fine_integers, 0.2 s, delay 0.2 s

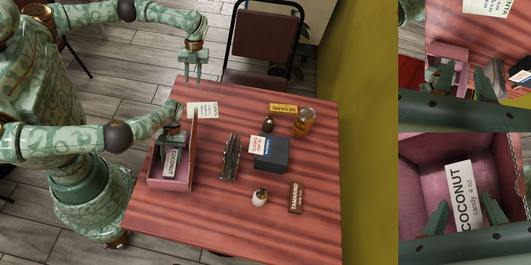R 482 -87 871, -7 -49 -87, -99 13 0, 55. L 572 159 1060, -5 -42 -91, 99 -12 0, 33. Base. Camera 576 -652 1910, 1 55 -83, 100 -2 0
48197,-8664,87149,17904,-20380,4693,5482,57235,15930,105985,21048,18704,-4679,3281,0,0,0

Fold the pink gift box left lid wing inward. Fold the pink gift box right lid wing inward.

47931,-8641,89891,17923,-20394,4710,5381,57233,15915,105976,21043,18705,-4675,3281,4,7,2
